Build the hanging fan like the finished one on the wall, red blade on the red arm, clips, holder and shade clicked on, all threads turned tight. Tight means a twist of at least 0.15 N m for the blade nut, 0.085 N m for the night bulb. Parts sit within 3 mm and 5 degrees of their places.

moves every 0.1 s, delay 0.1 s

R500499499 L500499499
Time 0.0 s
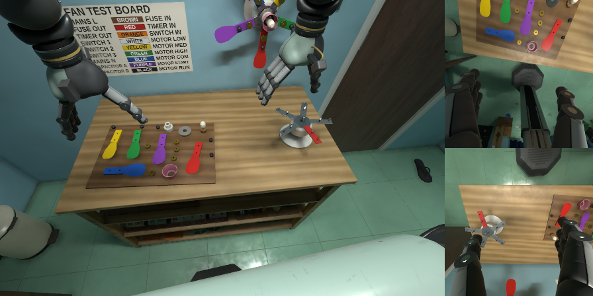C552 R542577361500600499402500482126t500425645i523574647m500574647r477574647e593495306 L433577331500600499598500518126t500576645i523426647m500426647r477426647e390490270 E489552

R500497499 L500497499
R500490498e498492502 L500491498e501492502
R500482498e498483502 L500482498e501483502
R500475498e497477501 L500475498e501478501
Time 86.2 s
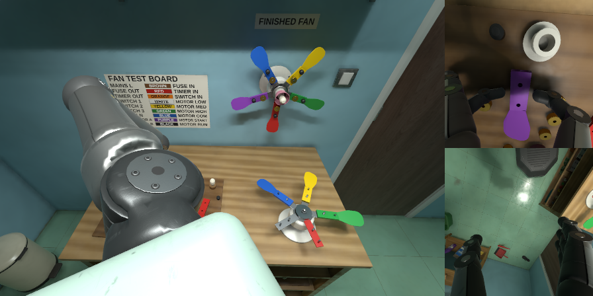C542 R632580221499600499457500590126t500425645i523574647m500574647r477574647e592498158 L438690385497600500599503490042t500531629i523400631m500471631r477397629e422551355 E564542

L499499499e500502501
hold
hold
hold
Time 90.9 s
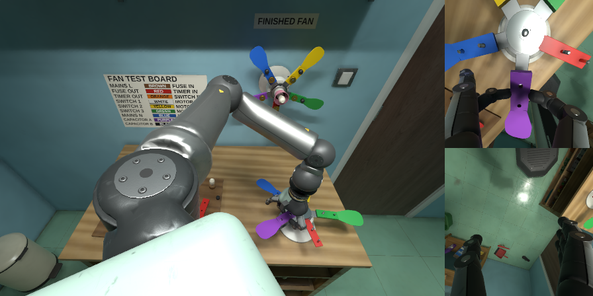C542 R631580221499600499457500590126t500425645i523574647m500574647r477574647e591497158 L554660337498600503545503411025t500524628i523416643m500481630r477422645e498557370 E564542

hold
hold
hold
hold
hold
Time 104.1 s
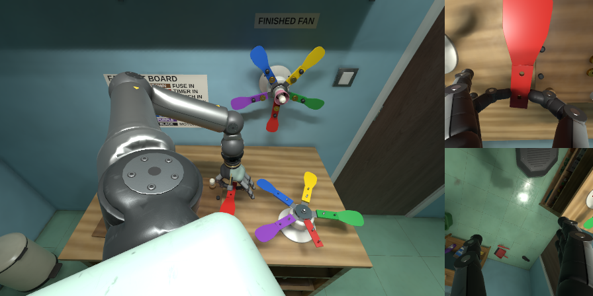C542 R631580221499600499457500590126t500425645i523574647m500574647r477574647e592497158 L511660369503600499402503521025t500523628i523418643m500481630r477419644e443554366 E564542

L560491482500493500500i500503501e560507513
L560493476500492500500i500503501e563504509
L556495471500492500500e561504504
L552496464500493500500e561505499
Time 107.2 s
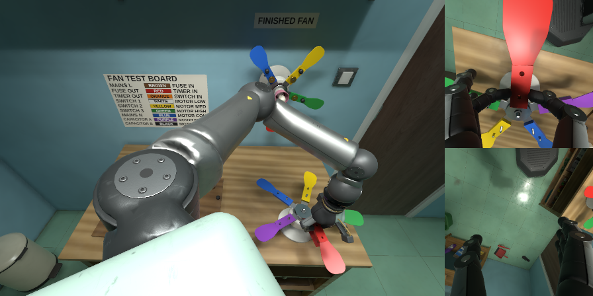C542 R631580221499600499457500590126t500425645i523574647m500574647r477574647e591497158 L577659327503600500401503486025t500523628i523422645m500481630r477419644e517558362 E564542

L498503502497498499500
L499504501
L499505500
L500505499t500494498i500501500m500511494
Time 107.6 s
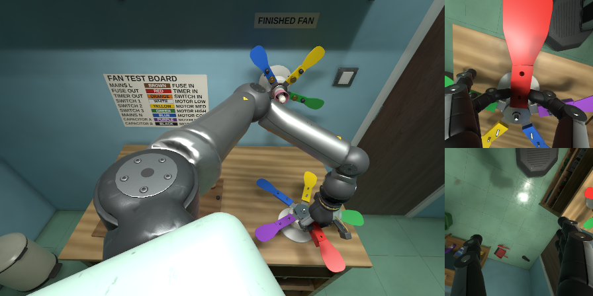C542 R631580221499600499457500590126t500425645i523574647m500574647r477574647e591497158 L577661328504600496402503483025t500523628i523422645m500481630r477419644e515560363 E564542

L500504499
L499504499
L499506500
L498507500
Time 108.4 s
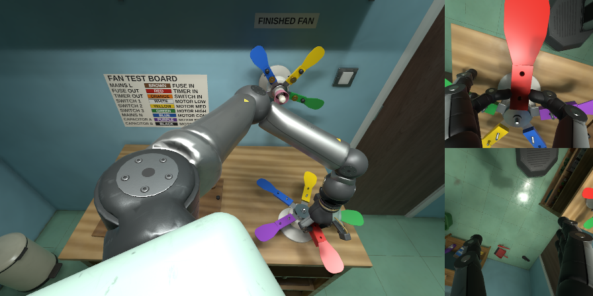C542 R631580221499600499457500590126t500425645i523574647m500574647r477574647e591497158 L577663328504600496402503483025t500524629i523423645m500482629r477419644e515561363 E564542

hold
hold
L498495499t500493498
L498492499
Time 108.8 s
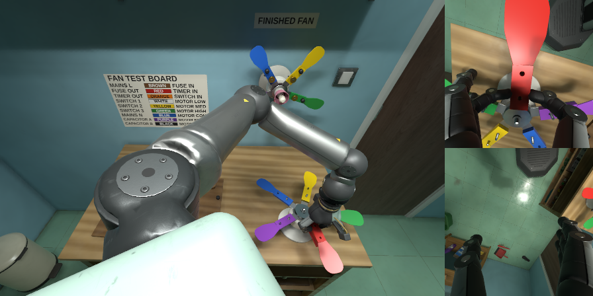C542 R631580221499600499457500590126t500425645i523574647m500574647r477574647e591497158 L577663328504600496402503483025t500524629i523423645m500482629r477419644e515561363 E564542

L499493500
hold
hold
L499499499
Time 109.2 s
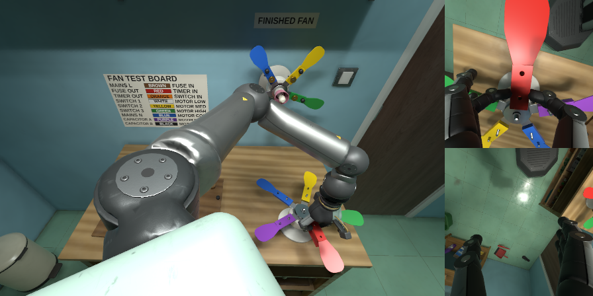C542 R631580221499600499457500590126t500425645i523574647m500574647r477574647e591497158 L577661328504600496402503483025t500524629i523423645m500481630r477419644e514560363 E564542

hold
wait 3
L500497499496500499500
L500496498492501498500
L500497499493501498500
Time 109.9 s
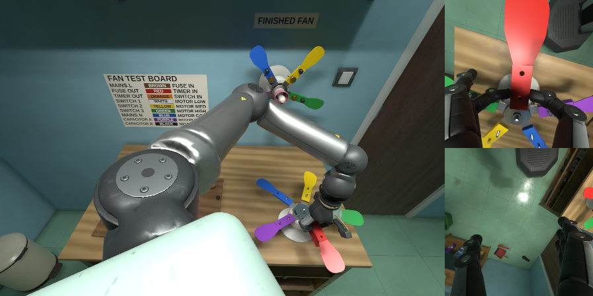C542 R631580221499600499457500590126t500425645i523574647m500574647r477574647e591497158 L577660328505600492402503483025t500524629i523423645m500481630r477419644e513560364 E564542

L499498499
hold
hold
hold
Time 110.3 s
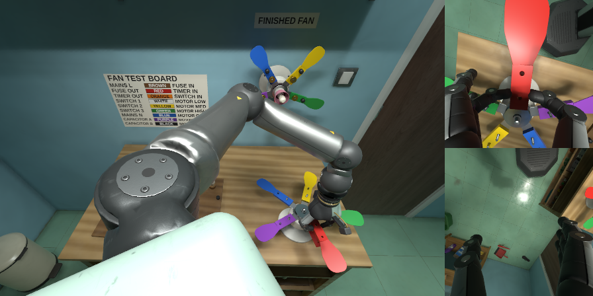C542 R631580221499600499457500590126t500425645i523574647m500574647r477574647e591497158 L577660327506599487401504483025t500524629i523423645m500481630r477419644e511560365 E564542

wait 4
L499500500
L499503500500499500500
L499504500
L499504500
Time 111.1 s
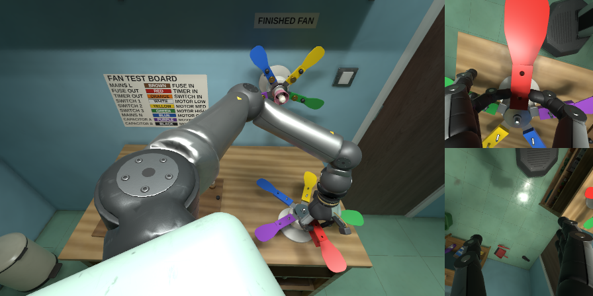C542 R631580221499600499457500590126t500425645i523574647m500574647r477574647e591497158 L577660327506599488402504483025t500524629i523423645m500481630r477419644e511560365 E564542

L498504500
L498505499
L499505499
L500504499
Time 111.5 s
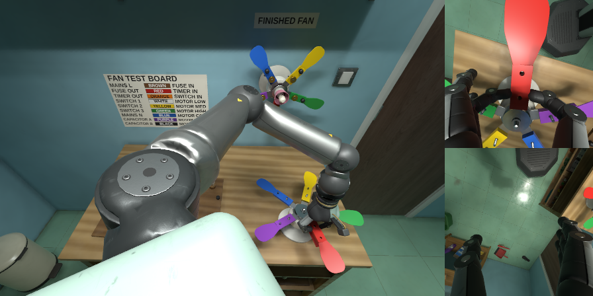C542 R631580221499600499457500590126t500425645i523574647m500574647r477574647e591497158 L577663327506599488402504482025t500524629i523423645m500481630r477419644e511562364 E564542

L499504500
L499504500
L499504499
L499504499
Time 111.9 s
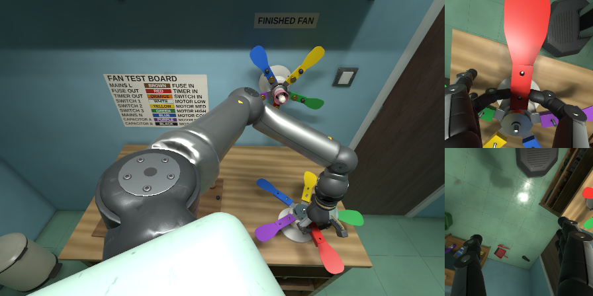C542 R631580221499600499457500590126t500425645i523574647m500574647r477574647e591497158 L577665327506599488402504483025t500524629i523423645m500481630r477419644e511563364 E564542

L499505500
L499505500
hold
hold
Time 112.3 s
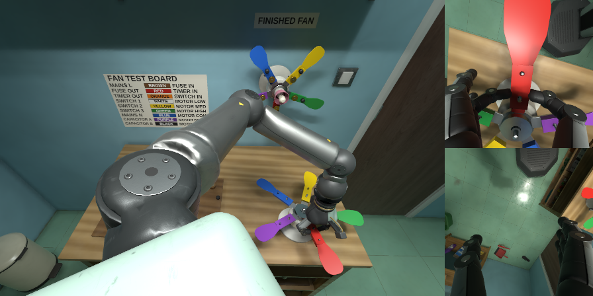C542 R631580221499600499457500590126t500425645i523574647m500574647r477574647e591497158 L577667327506599487402504482025t500524629i523423645m500481630r477419644e512564364 E564542

L499500499
hold
L499499500
Lt500496498m500505498
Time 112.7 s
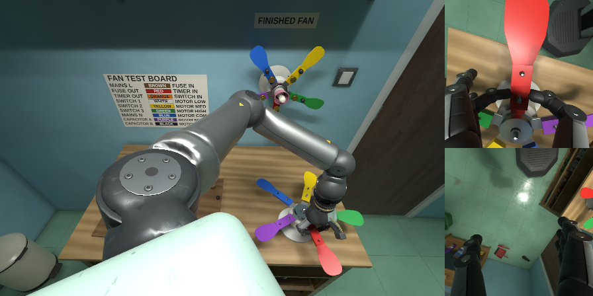C542 R631580221499600499457500590126t500425645i523574647m500574647r477574647e591497158 L577668327506599488402504482025t500524629i523423645m500481630r477419644e512564364 E564542

L499499500500499500500t500500499m500501500
Lt500501500m500499500
Lt500501500
Lt500501500m500499499
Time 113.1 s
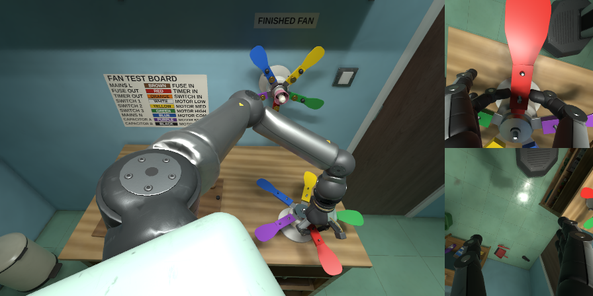C542 R631580221499600499457500590126t500425645i523574647m500574647r477574647e591497158 L577668327506599488402504482027t500525629i523423645m500480630r477419644e512564364 E564542

Lt500501500i500498499m500499499r500499499
L499494499t500505500i500495498m500494500r500496498
L499485499t500508500i500485493m500491501r500488493
L499480499500501500500t500506500i500485492m500493501r500484490e502488501
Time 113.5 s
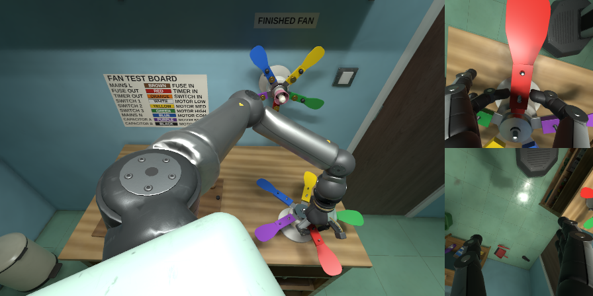C542 R631580221499600499457500590126t500425645i523574647m500574647r477574647e591497158 L577667327506599488402504482030t500526629i523421644m500478630r477418644e511564364 E564542

L499480499t500503500i500484490r500487490
L499485499i500490492r500491493
Lt500499500i500491493r500493494
Li500494495
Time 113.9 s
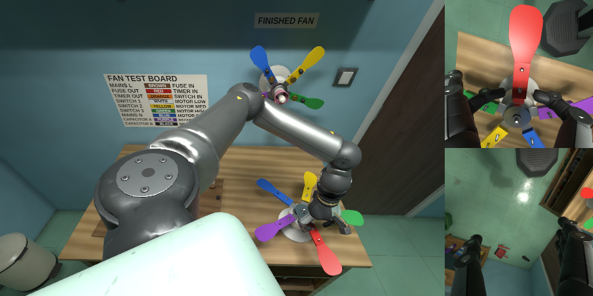C542 R631580221499600499457500590126t500425645i523574647m500574647r477574647e591497158 L577659327506599488402504483042t500531629i523404635m500472631r477404635e511560365 E564542

hold
Li500498498r500496496
L494498505501501500500t500499500r500497497
L484498514501504500500t500497499i500501500m500504499r500498498
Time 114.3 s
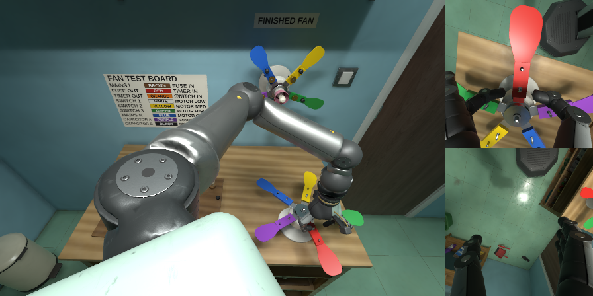C542 R631580221499600499457500590126t500425645i523574647m500574647r477574647e591497158 L577659327506599487402503483041t500531629i523398630m500472631r477400632e511560365 E564542

L472498526501508500500t500498500i500499500m500501500r500497497
L461499537501511500500m500502500
L454500544502512500500t500496499i500501502m500505498r500498498
L450500548502513500500t500501500i500499500m500501500r500496497e454492511
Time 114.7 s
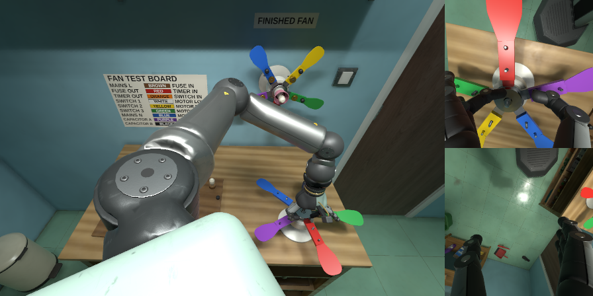C542 R631580221499600499457500590126t500425645i523574647m500574647r477574647e591497158 L566659338505599489400504493038t500529629i523398629m500473630r477401632e499558369 E564542

L450500545502513500500t500498499i500502501m500504499r500497497e453491507
L448501544502513500500t500500501i500499499m500499501r500496496
L446502538502512501500i500499499m500499501
L443504532502512501500
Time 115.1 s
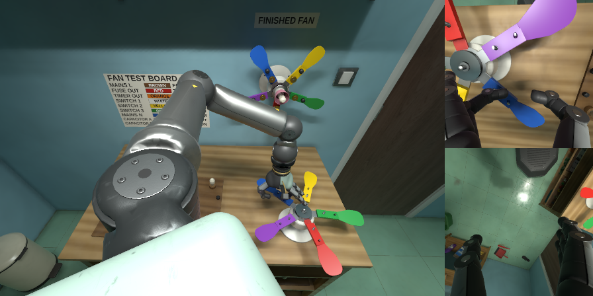C542 R631579221499600499457500590126t500425645i523574647m500574647r477574647e591497158 L545659359503600491401504513034t500528628i523399630m500476630r477399631e477555373 E564542

L439505526502513500500
L436507519502512500500
L433508512502512500500
L432509505502512500500
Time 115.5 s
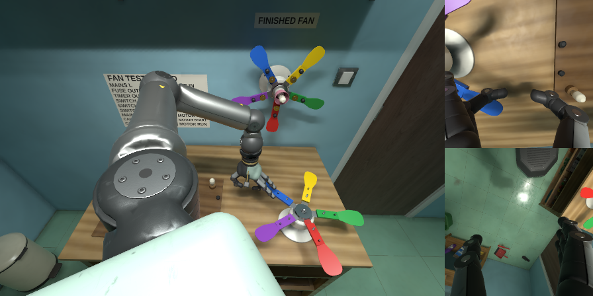C542 R631580221499600499457500590126t500425645i523574647m500574647r477574647e591497158 L519662371501600493405503531035t500527629i523397629m500475631r477398629e453555370 E564542

L434510499502512499500
L434511494502511499500e449496472
L433511493503510499500e451495468
L433511492502510499500e454493467
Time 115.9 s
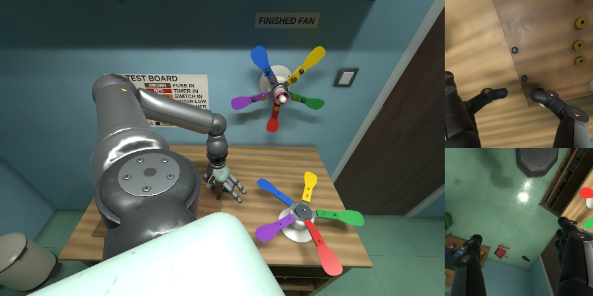C542 R631579221499600499457500590126t500425645i523574647m500574647r477574647e592497158 L490666372501600495412503547035t500527629i523397629m500475631r477398629e430553360 E564542

L436513492502509500500e463491469
L441516493502509500500e471494473
L457519495501506499500
L472525497
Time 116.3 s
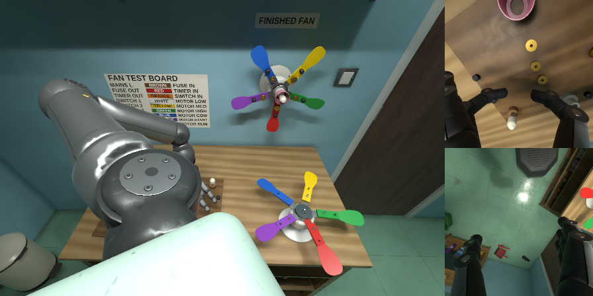C542 R632579221499600499457500590126t500425645i523574647m500574647r477574647e592497158 L463672370502600498419502559035t500527629i523397629m500475631r477397629e413550346 E564542

L485525499501500500500
L494520499
L498512499
hold
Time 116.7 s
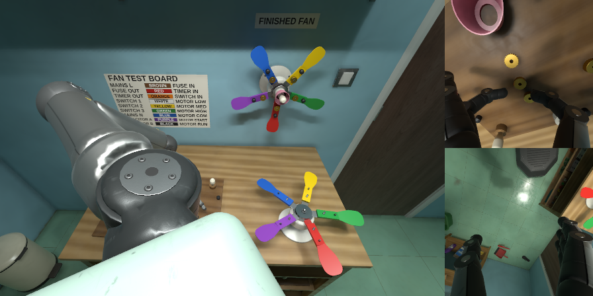C542 R632580221499600499457500590126t500425645i523574647m500574647r477574647e592497158 L454683369502600499420503560035t500527629i523397629m500475631r477398629e414551347 E564542

hold
L500499498
hold
hold
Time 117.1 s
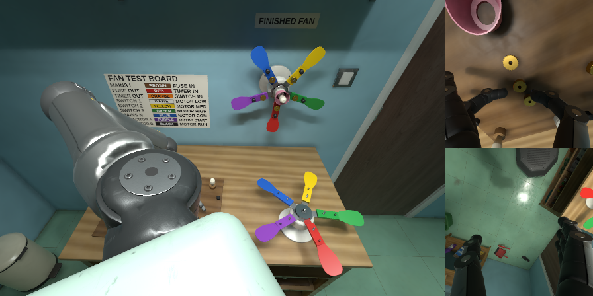C542 R632580221499600499457500590126t500425645i523574647m500574647r477574647e592497158 L454684369502600499420503560035t500527629i523397629m500475631r477397629e414551348 E564542

L500499500
hold
L500501499
L500503499
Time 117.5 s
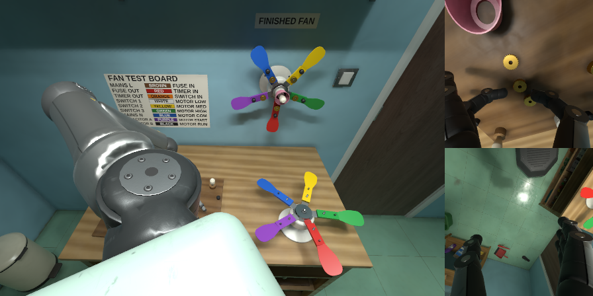C542 R632580221499600499457500590126t500425645i523574647m500574647r477574647e592497158 L455684369502600499420503560035t500527629i523397629m500475631r477397629e414551348 E564542

L500505499e508500508
L500505499e510497510
L499505499e510498509
L499504499e509500508
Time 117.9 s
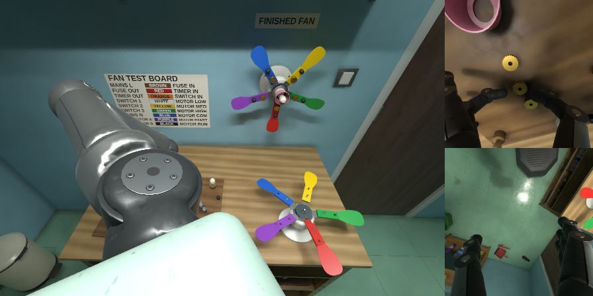C542 R632580221499600499457500590126t500425645i523574647m500574647r477574647e592497158 L455686370502600499420503560035t500527629i523397629m500475631r477398629e417551351 E564542

L499504499e508500507
L500504499500500500500e509500507
L499505499e508501507
L499505499e508501507
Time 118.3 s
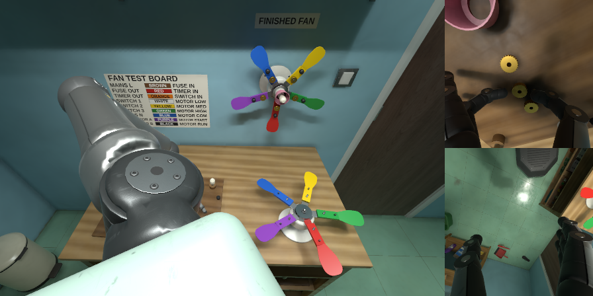C542 R631580221499600499457500590126t500425645i523574647m500574647r477574647e592497158 L455689370502600498420503560035t500527629i523397629m500475631r477397629e421551353 E564542

L500504499e508501507
L500504499e508501507
L500498498e499500500
Le497500498
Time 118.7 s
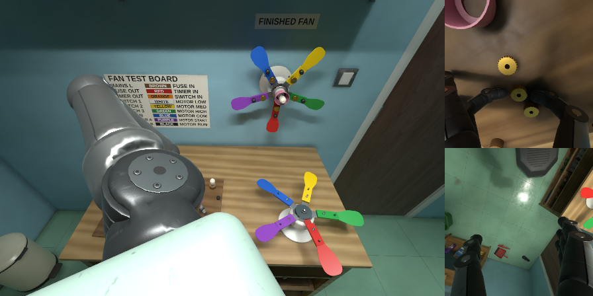C542 R631580221499600499457500590126t500425645i523574647m500574647r477574647e592498158 L455691370502600499420502560034t500527628i523397629m500475630r477398629e424551356 E564542

L499499499
hold
L500499499
hold
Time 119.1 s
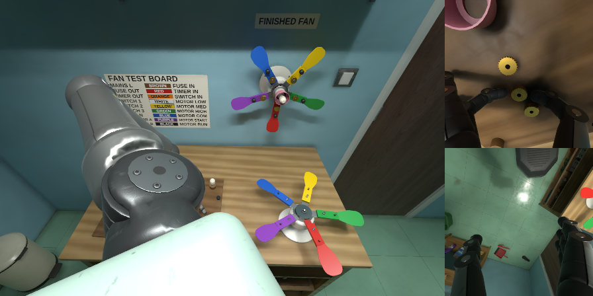C542 R631580221499600499457500590126t500425645i523574647m500574647r477574647e592498158 L455690370502600498420503560035t500527629i523397629m500475631r477397629e423551355 E564542

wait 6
L500499498
hold
hold
hold
hold
hold
L500499499500501500500t500496500m500503500
Lt500493500m500507500
Lt500490500m500510500
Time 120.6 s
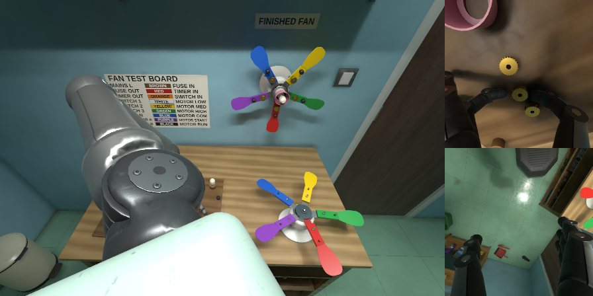C542 R631580221499600499457500590126t500425645i523574647m500574647r477574647e592498158 L455690369502600498421503561033t500526629i523397629m500476631r477397629e423551355 E564542

Lt500489500m500511500
Lm500505500
Lt500503499i500501501m500502498r500500501
Lt500503498i500505504m500506496r500503503
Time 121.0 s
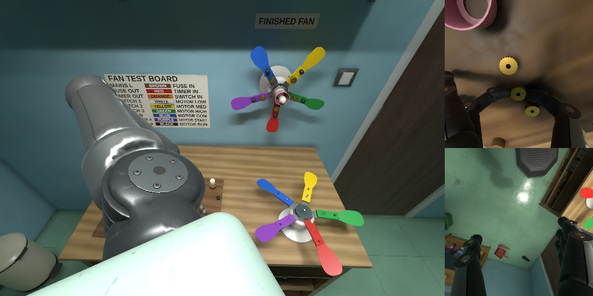C542 R631580221499600499457500590126t500425645i523574647m500574647r477574647e592498158 L455690370502600498421503561019t500519630i523397629m500482632r477397629e423551355 E564542

Li500506505r500506505
Lt500498498i500506505m500507498r500506505
Lt500496498i500506505m500505499r500506505
L499497499i500506505m500504499r500506505
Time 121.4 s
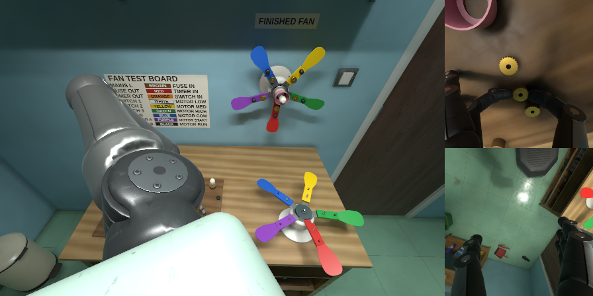C542 R631580221499600499457500590126t500425645i523574647m500574647r477574647e592498158 L455690369502600498421503561020t500522629i523403634m500485630r477402633e423551355 E564542

Re500500500 L500486499t500495498i500507505r500507505e497490497
L503473499500502500500t500496499i500506504m500505498r500507505e491484492
L516463503500509500500
L532458508500518500500i500503502r500505503
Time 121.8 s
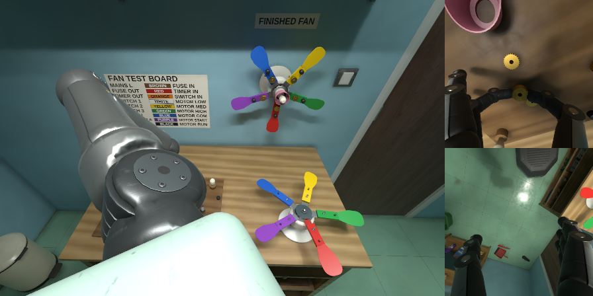C542 R631580221499600499457500590126t500425645i523574647m500574647r477574647e592498158 L456683370502600498423503563019t500521629i523410639m500484631r477410639e421547353 E564542

L546464513500526500500i500504502r500503502
L555473516500531500500
L559479516501533500500r500502501
L562479516501533500500i500503501
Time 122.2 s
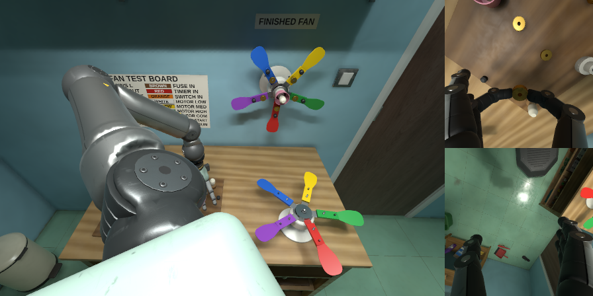C542 R632580221499600499457500590126t500425645i523574647m500574647r477574647e592498159 L477669376502600498454503589019t500521629i523415641m500484631r477413641e424546356 E564542

L559480511500531501500
L560481505500531500500i500503501r500501501
L562483499501532500500
L564485494501532500500
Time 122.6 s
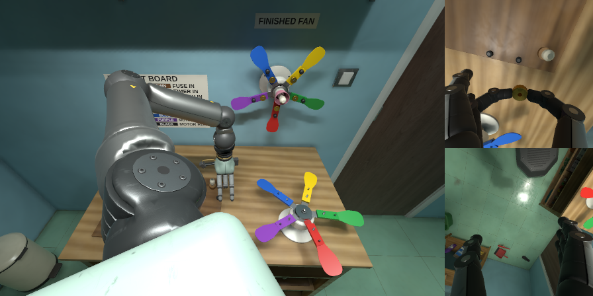C542 R631580221499600499457500590126t500425645i523574647m500574647r477574647e592497158 L503661380500600497500503600019t500521629i523418643m500484631r477415642e439552365 E564542

L563489487501532500500r500499499e554511517
L561491482501531500500e557507513
L561492477501531500500e558507509
L556496472500530500500r500501500
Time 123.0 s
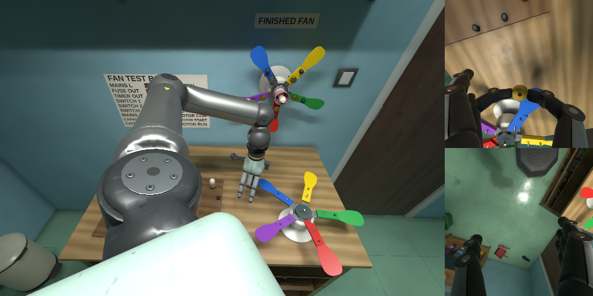C542 R631580221499600499457500590126t500425645i523574647m500574647r477574647e592497158 L531657374499600498547502588019t500521629i523418643m500484631r477414642e461557371 E564542

L551496473501528500500
L547497475501525500500r500503501e552502498
L539499479500520500500e545500496
L530501484500516500500e534497495
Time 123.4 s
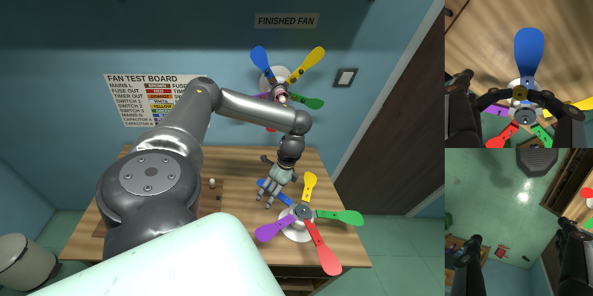C542 R631580221499600499457500590126t500425645i523574647m500574647r477574647e591497158 L552656363498600499578503562019t500521629i523418643m500484631r477417642e484559372 E564542

L519505489500510499500e524497496
L510507495500505499500e516499497
L502505498
L500501499
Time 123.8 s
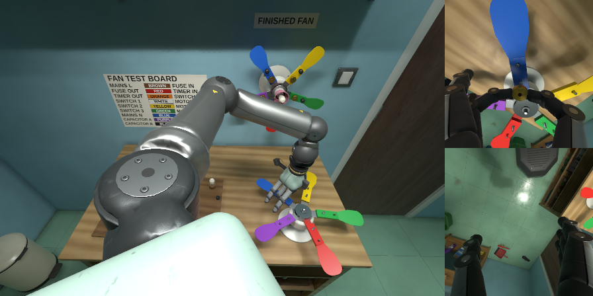C542 R631580221499600499457500590126t500425645i523574647m500574647r477574647e591497158 L560659359498600498586503551019t500521629i523418643m500484631r477417643e494558370 E564542

hold
hold
L499499499
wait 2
L500500499
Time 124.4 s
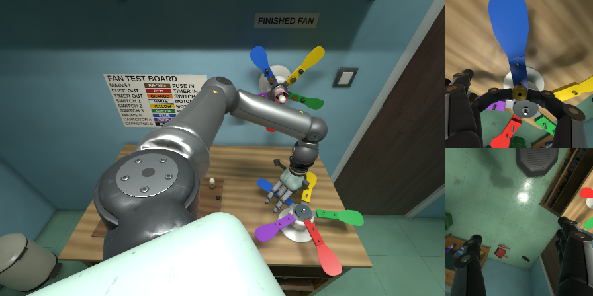C542 R631580221499600499457500590126t500425645i523574647m500574647r477574647e591497158 L560659359498600498586502552019t500521629i523418643m500484631r477417643e494558370 E564542

L501502498
L502503498
L501503498
L500504498
